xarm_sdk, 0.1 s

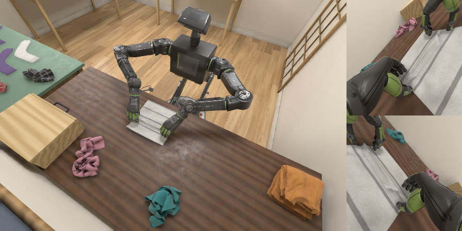R 564 -116 26, 16 8 -98, 87 46 17, 46, tips 15 16 124, 21 78 125, 4 76 125, -12 75 122, -28 79 109. L 554 101 27, 15 -8 -98, -88 44 -18, 45, tips 15 -16 124, 21 -76 125, 4 -77 126, -12 -75 122, -28 -78 109. Base. Camera 963 321 886, -51 -23 -83, -48 88 5
right.set_servo_cartesian([564.2, -116.1, 25.9, 170.0, 0.2, 117.8])
right.set_gripper_position(409)
right.move_thumb(14.9, 15.7, 124.4)
right.move_index(21.1, 77.7, 125.3)
right.move_middle(3.8, 76.1, 125.2)
right.move_ring(-12.3, 74.9, 121.7)
right.move_little(-27.5, 78.8, 109.1)
left.set_servo_cartesian([554.0, 100.6, 26.8, -169.9, -0.2, -116.8])
left.set_gripper_position(398)
left.move_thumb(15.2, -16.4, 124.4)
left.move_index(21.4, -75.8, 125.2)
left.move_middle(4.3, -76.9, 125.5)
left.move_ring(-12.4, -75.0, 121.9)
left.move_little(-27.9, -78.2, 109.3)
base.move(0.0, 0.0, 0.0)

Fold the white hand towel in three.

right.set_servo_cartesian([562.5, -115.9, 27.3, 170.0, 0.2, 117.8])
right.set_gripper_position(401)
right.move_thumb(14.5, 16.3, 124.6)
right.move_index(21.3, 77.3, 125.4)
right.move_middle(3.8, 76.7, 125.2)
right.move_ring(-12.3, 77.4, 121.4)
right.move_little(-27.3, 79.8, 108.7)
left.set_servo_cartesian([552.0, 101.0, 27.9, -170.0, -0.2, -116.8])
left.set_gripper_position(403)
left.move_thumb(15.2, -16.5, 124.5)
left.move_index(20.6, -76.8, 125.3)
left.move_middle(4.1, -77.7, 125.8)
left.move_ring(-12.3, -77.4, 121.8)
left.move_little(-27.8, -79.3, 109.2)
base.move(-0.1, 0.0, 0.0)
